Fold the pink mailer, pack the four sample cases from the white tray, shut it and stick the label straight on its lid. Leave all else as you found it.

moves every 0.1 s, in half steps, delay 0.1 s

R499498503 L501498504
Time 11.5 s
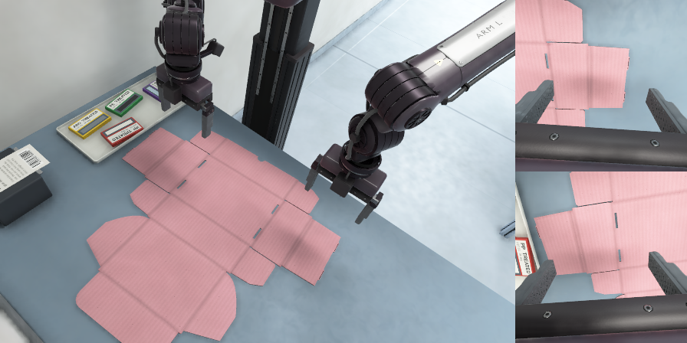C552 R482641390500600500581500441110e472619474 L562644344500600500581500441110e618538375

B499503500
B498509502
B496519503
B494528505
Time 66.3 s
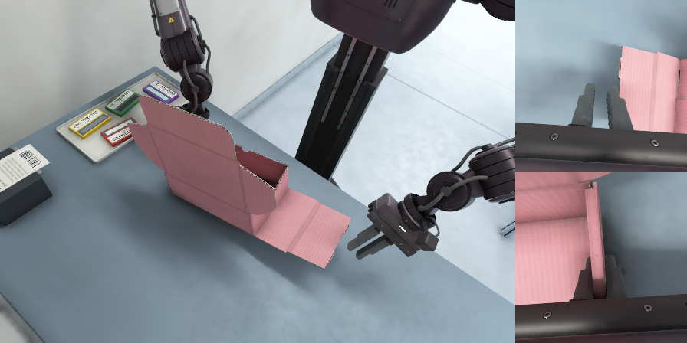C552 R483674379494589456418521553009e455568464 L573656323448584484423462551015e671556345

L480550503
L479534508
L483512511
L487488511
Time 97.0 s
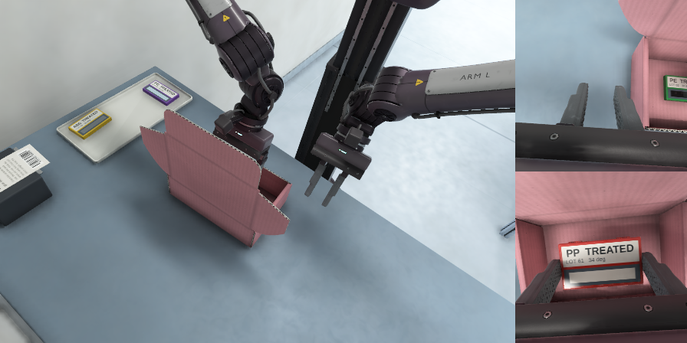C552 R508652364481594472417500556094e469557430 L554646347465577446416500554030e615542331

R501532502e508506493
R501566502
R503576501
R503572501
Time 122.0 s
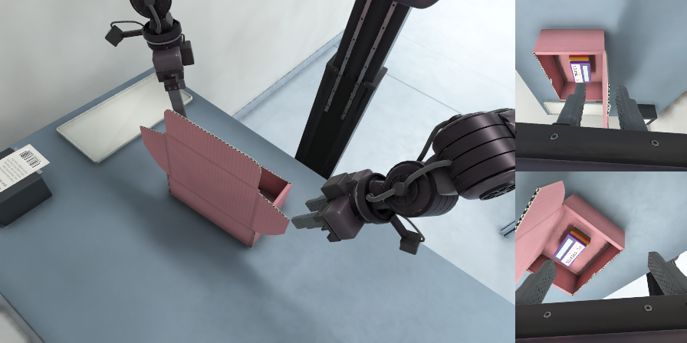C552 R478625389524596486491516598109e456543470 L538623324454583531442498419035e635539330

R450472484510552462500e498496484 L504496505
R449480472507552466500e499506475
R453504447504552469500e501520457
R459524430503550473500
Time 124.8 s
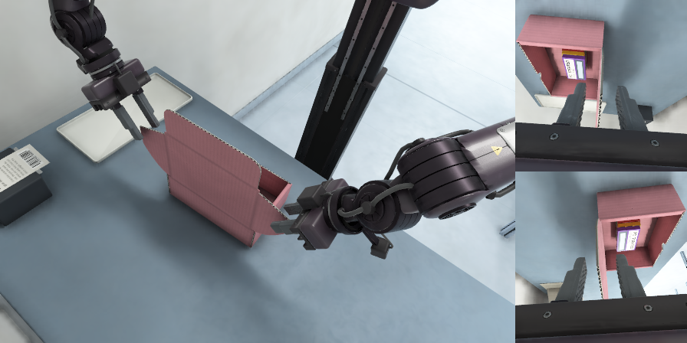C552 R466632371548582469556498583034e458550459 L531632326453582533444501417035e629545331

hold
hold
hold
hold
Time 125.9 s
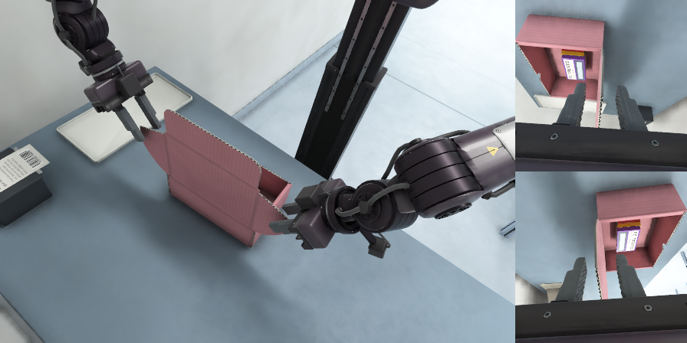C552 R466632371548582469556499583034e458551459 L531632327453582533444501417035e629545331

hold
hold
hold
hold
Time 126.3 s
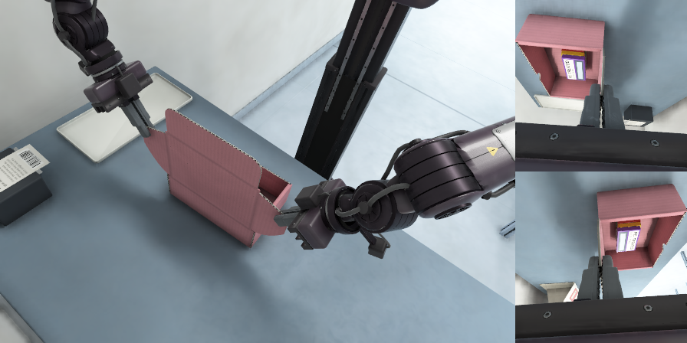C552 R466632371548582469556499583002e458551459 L531632327453582533444501417003e629545331

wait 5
R505498502
L504498501
hold
hold
R503498503 L503498501
hold
R503498503500502500500 L503498503500496500500
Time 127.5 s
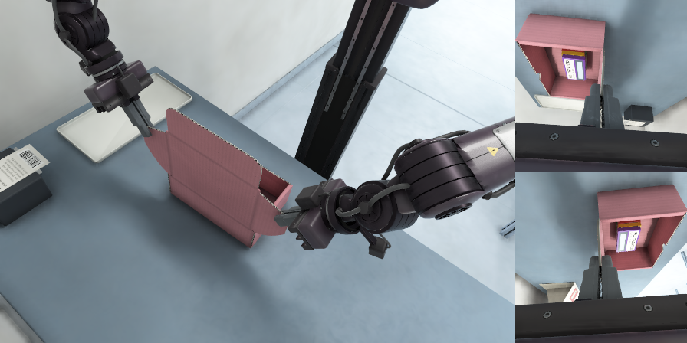C552 R467632371548582469556499583002e458551459 L531632327453582533444501417002e629545331

R506498506500512500500 L505498507500486500500
R510498511501526502500 L509498514500472500500
R517498517501542502500 L512498521500458500500
R522498520501554502500 L511498526500446500500e552514513
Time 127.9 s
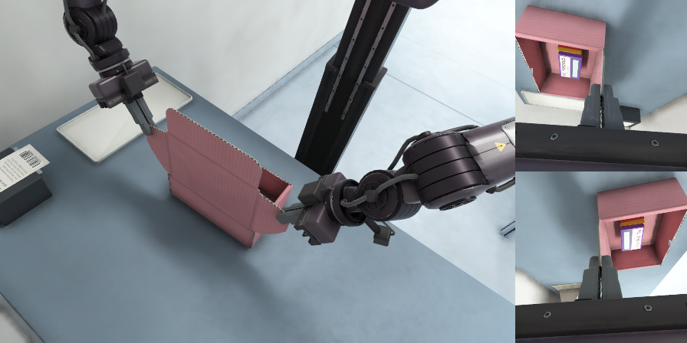C552 R467632372543582462568499574002e458551465 L532632328449582525458501409002e634546332

R526498518503562501500 L508498529500438500500e543514514
R529498515502566499500 L505498530500434500500e528518513
R529498511500568500500 L500498530500434500500
R530498506500568500500 L496500529500434500500
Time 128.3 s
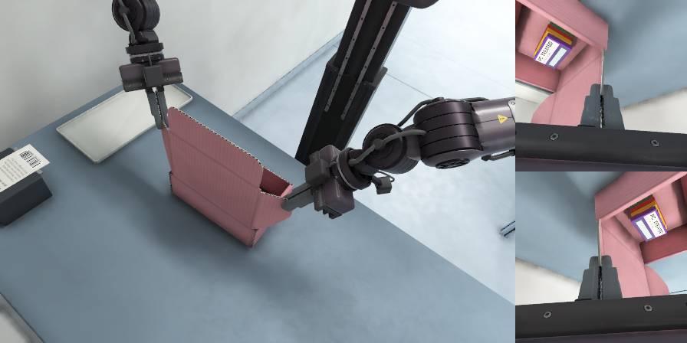C552 R473632376520582447594499533002e459548482 L534632335443582498505501400002e645550335

R530500502500566500500 L491500527500434500500
R531500497500566500500 L489500528500434500500
R532500495500566500500e506538470 L486500526500434500500
R531500491500564500500 L482500526499434498500
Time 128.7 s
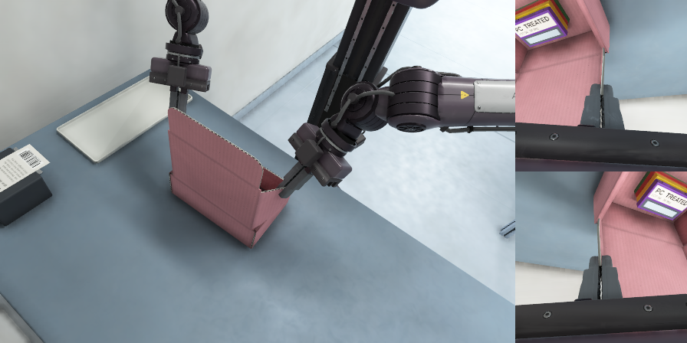C552 R479632376490583445598500481002e461551485 L532632340452583470554501416002e640558337

R528498488500562500500 L480500520500438500500e411574537
R525498487500556500500 L479498518500444500500
R519500487500546500500 L481498513500456500500e433588578
R513498489500534500500 L487498511500468500500e457572575
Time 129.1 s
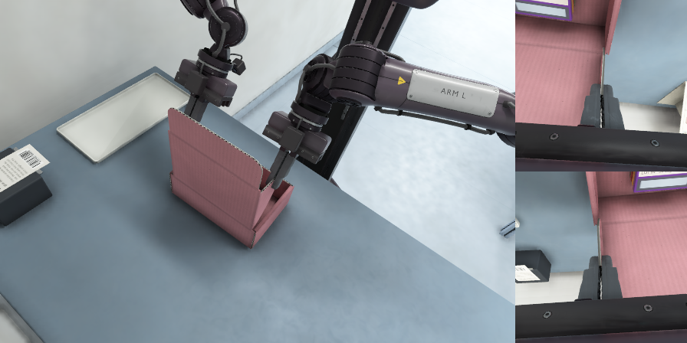C552 R484632374466583455579500439002e465564475 L527632344471583451586500449002e623575346

R511498494500516500500 L496500508500482500500
R506498498500500500500 L501500504500498500500
R498498505500482500500 L506498500500518500500
R491500510500466500500 L513498495500536500500
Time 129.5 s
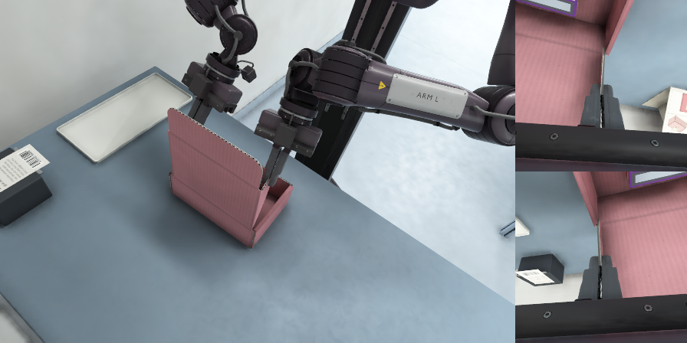C552 R485632373462583459574500433002e469572470 L526632345476583449590500457002e617584356

R485500512500450500500 L519500489500550500500
R481500513500440500500 L524500485500558500500
R478500510499436498500 L523500481500564500500
R477500508500438500500 L520500480502564499500
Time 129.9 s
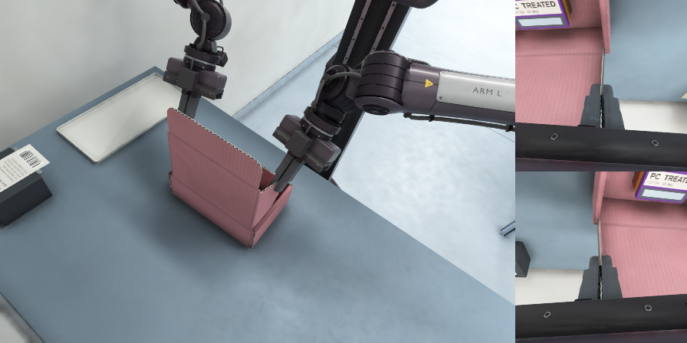C552 R481632376482582446595499468002e462556481 L530632342457582463566500425002e630565339

R479500506500444500500 L516500479500558500500
R484500502500456500500 L510500481500546500500
R492500501500476500500 L505500490500524500500
hold
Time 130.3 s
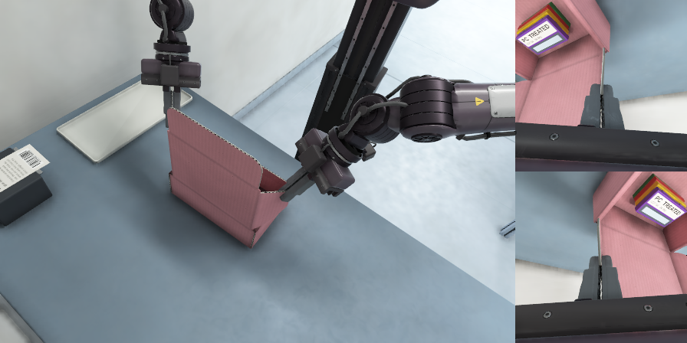C552 R476632376504582443600499506002e460548486 L533632338446582483532501405002e643554336

L503500501
hold
L503498501500502500500
hold
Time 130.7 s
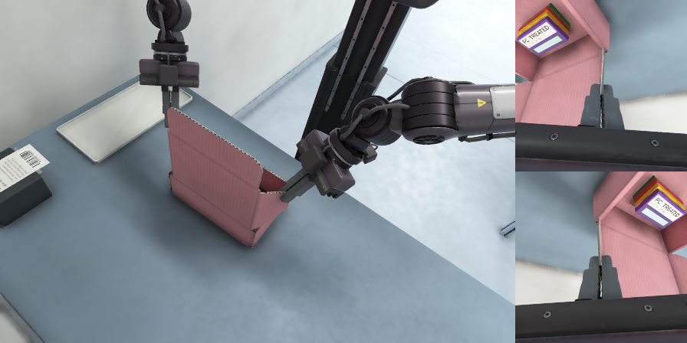C552 R476632376504582443600499507002e460548486 L533632338446582483532501405002e644554337

R503500501502500499540 L501498502500500500540
R503500501500500500540 L501498502500500500540
R503500501500500500540 L501500502500500500540
R503500501502500499540 L503500501500500500540
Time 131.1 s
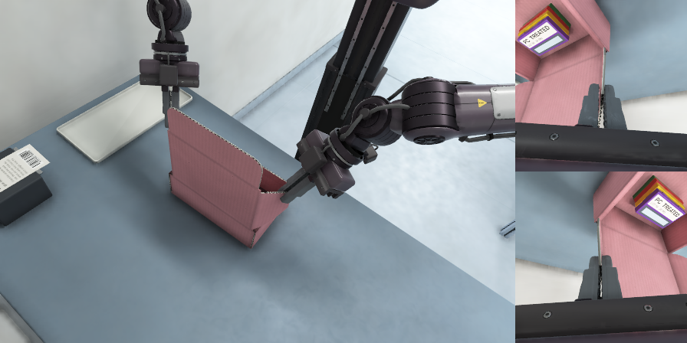C552 R476632376504582443600499507002e460548486 L533632338446582483531501405013e644554336

R500498500500500500540 L503500501500500500535
R500496500500500500534
hold
R503498501
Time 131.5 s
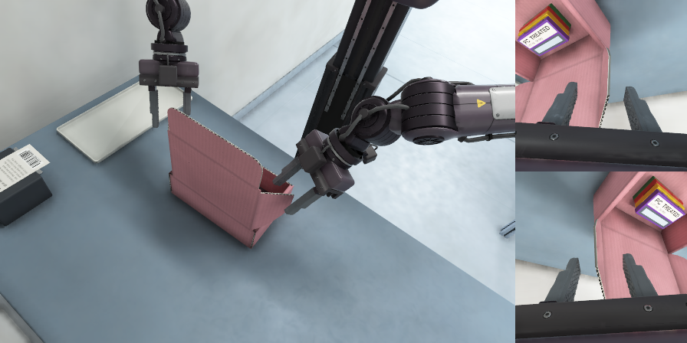C552 R476632376505583444600499507055e460548486 L533632338446582483531501405055e644554336

hold
hold
R497484510498492501500 L514482497501508502500
R486456526496478499500 L534454494499520504500
R474452527494460496500 L535454485501538508500e550458503
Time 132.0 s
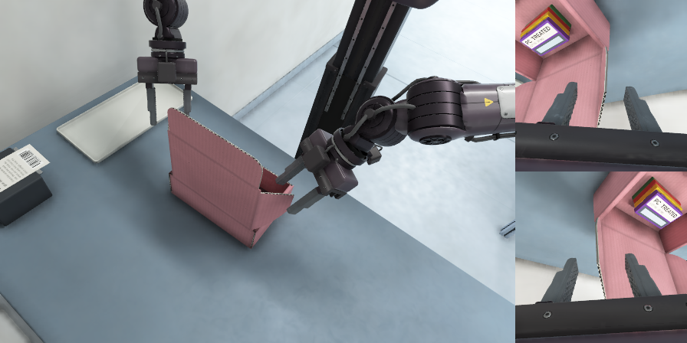C552 R475629378508582443599499512055e460546486 L535629337444582486527502404055e645553337

R467478510491444493500 L521480471502556512500e525466499
R460502489488436491500 L506502457503566514500
R459514481488432491500 L498514454503568514500
R472528476488436491500e488540402 L487526464503564514500
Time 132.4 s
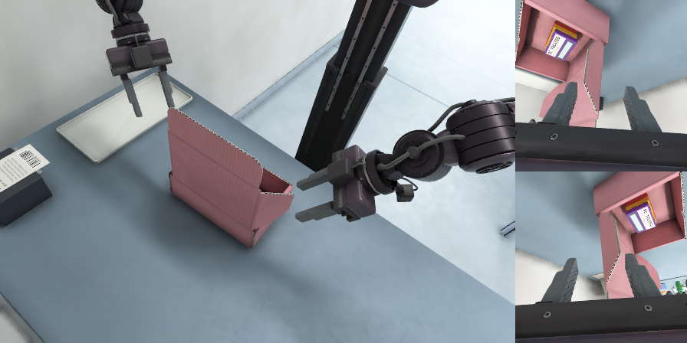C552 R467626379536577447585496552055e459544486 L539626330437577513484503401055e652546337

R497546469487442494500e490536378 L474546486503560514500
R512550468490450495500e502528372 L468552501502550512500
R511528483495472498500 L482530504500528506500
R506506498
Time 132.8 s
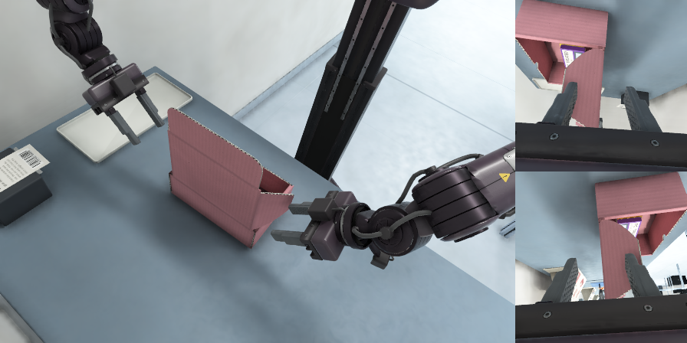C552 R466635372560570461557498582055e458551462 L532636326441570540445502416055e635549333

R505498507 L506496506
R504496505499500503500
hold
hold
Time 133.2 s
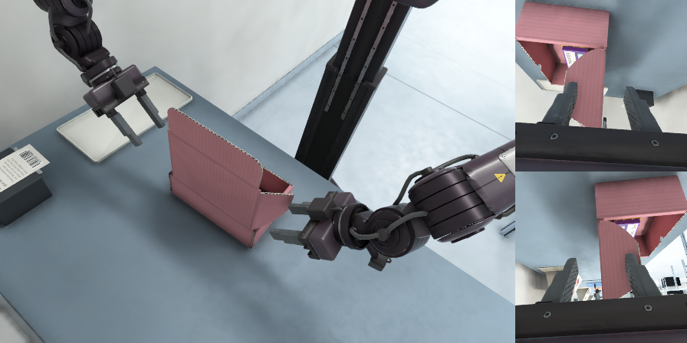C552 R466635372559570461556499583055e458552459 L533635327442571540444501417055e633549333

hold
hold
hold
R503498503
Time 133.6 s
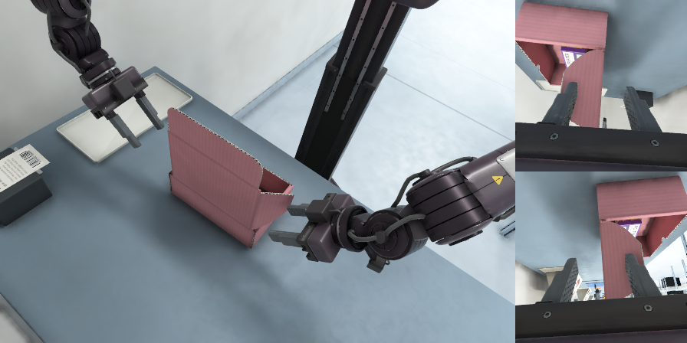C552 R466636372559571461556499583055e458552459 L533636327442571540444501417055e633549332

hold
hold
L500500500
R514500497500502500500 L490502508500504500500
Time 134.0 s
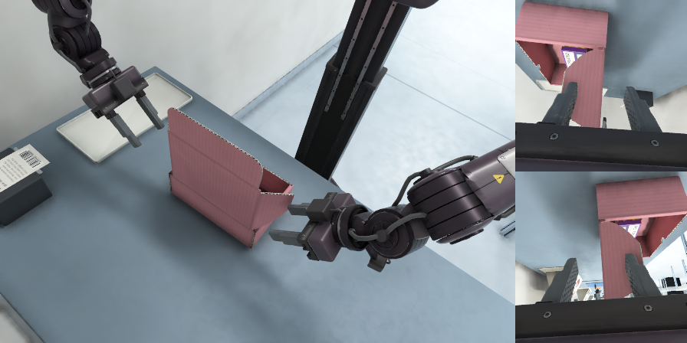C552 R466636372559571461556499583055e458552459 L533635327442571540444501417055e633549332

R523498494500504500500 L480502516
R524498496500504500500 L481498518498504501500
R521498499 L489498517
R525498499 L493498522500500500500
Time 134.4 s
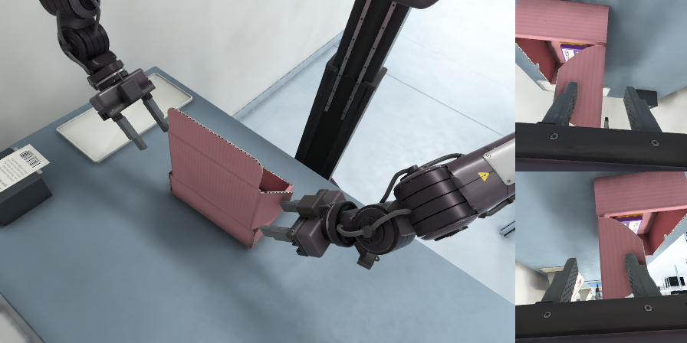C552 R470636370558571460558499582055e458553461 L529636329443571541442501419055e630549332

R529498498 L492498524
R530498495 L487498524
R531498493 L485498523
R530498489 L482498521
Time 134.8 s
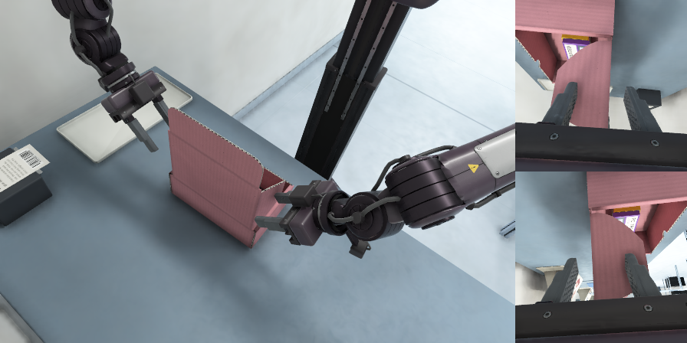C552 R475636370558571460558499582055e459553462 L526636334443571541442501418055e629550333

R528496488 L481498518
R522498485 L481498513
R520498484 L483498511
R515498484 L484500508
